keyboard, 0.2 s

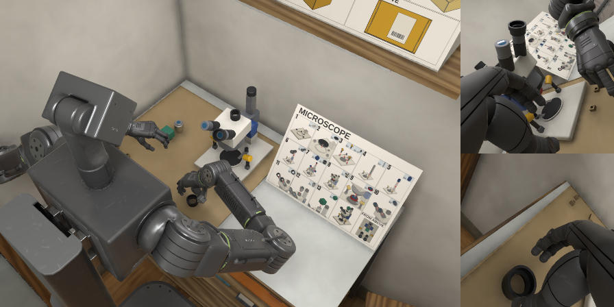R -133 1231 806, 0 100 -1, -87 0 50, 53, tips 13 7 104, 20 72 106, 5 72 105, -8 33 56, -18 33 50. L -237 1122 925, 42 91 0, -91 42 0, 38, tips 12 -14 105, 20 -65 105, 5 -65 105, -8 -34 55, -18 -32 50. Base. Camera 1278, 0 78 62, 100 0 0

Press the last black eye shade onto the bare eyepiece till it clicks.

R> f12 x1
